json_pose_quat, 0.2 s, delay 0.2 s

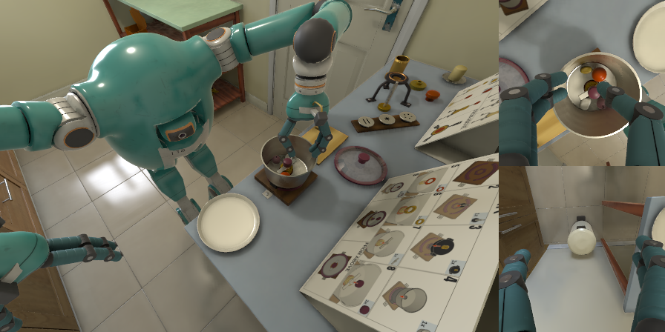R 426 -369 1053, 0 0 -100, 0 100 0, 126, tips 0 -75 146, 12 74 147, -12 74 147. L 498 135 1013, 19 -16 -97, -62 -78 1, 36, tips 0 28 146, 12 -26 147, -12 -26 147. Base. Camera 683 -198 1422, -47 40 -79, 69 72 -5
{"right": {"position": [0.426, -0.369, 1.053], "rotation": [0.001, 0.000, -1.000, -0.002], "gripper": 0.126, "thumb": [0.000, -0.075, 0.146], "index": [0.012, 0.074, 0.147], "middle": [-0.012, 0.074, 0.147]}, "left": {"position": [0.498, 0.135, 1.013], "rotation": [0.045, 0.937, -0.326, 0.120], "gripper": 0.036, "thumb": [0.000, 0.028, 0.146], "index": [0.012, -0.026, 0.147], "middle": [-0.012, -0.026, 0.147]}, "base": [0.000, 0.000, 0.000]}

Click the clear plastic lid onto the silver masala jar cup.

{"right": {"position": [0.426, -0.368, 1.053]}, "left": {"position": [0.551, 0.223, 1.007], "rotation": [0.014, 0.981, -0.180, 0.072], "thumb": [0.000, 0.027, 0.146], "index": [0.012, -0.025, 0.147]}}
